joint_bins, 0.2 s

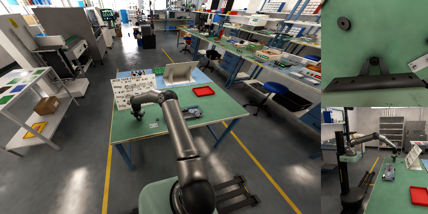R joints 2 67 35 70 -41 55 69, 659 185 815, 0 -1 -100, -48 -87 0, 25. Torso joints 552. Base. Camera 13 132 1567, 70 -16 -70, -22 -98 0

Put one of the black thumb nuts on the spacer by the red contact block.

128 128 128 128 128 128 128 0 128 128 128 128
